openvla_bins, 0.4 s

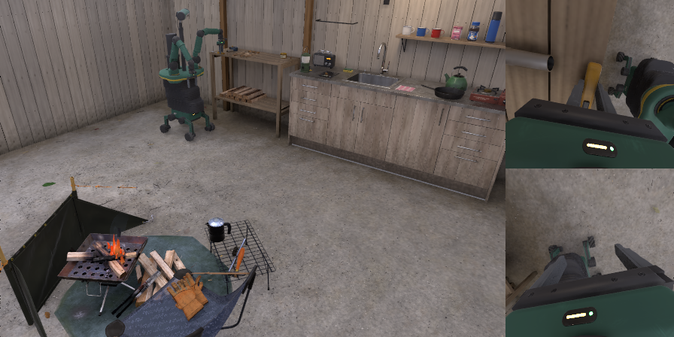R -700 -966 4481, 0 88 47, -58 38 -72, 110. L -413 -1521 5041, 0 88 47, -64 36 -68, 27. Base. Camera 2005, 0 -88 -47

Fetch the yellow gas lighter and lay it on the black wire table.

128 128 128 128 128 128 255 128 119 123 128 128 128 37 128 128 128
